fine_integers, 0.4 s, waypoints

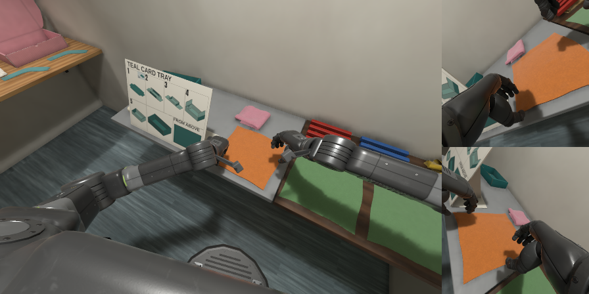R 474 -87 927, 10 18 -98, 89 42 16, 43, tips 15 18 124, 21 76 126, 4 76 125, -13 76 122, -27 78 109. L 449 117 865, 14 6 -99, -98 16 -12, 40, tips 15 -19 124, 21 -74 125, 4 -74 125, -13 -75 122, -28 -77 109. Base. Head 14 52. Camera 67 18 1442, 59 15 -79, 24 -97 0
47423,-8740,92707,-16493,-26379,-3192,4269,1502,1812,12417,2105,7585,12560,396,7578,12507,-1251,7628,12181,-2705,7830,10923,44894,11712,86495,-19484,22765,-620,4022,1516,-1895,12395,2113,-7410,12522,402,-7426,12542,-1287,-7461,12163,-2759,-7664,10905,0,0,0,2454,9089

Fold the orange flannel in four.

43600,-7886,89174,-19812,-23273,-3272,4121,1513,1883,12421,2106,7477,12560,396,7458,12506,-1254,7606,12179,-2707,7770,10923,45731,13062,84492,-18891,24007,-30,3945,1526,-1872,12396,2110,-7415,12520,405,-7432,12538,-1284,-7471,12162,-2766,-7679,10904,3,-4,0,2456,9088
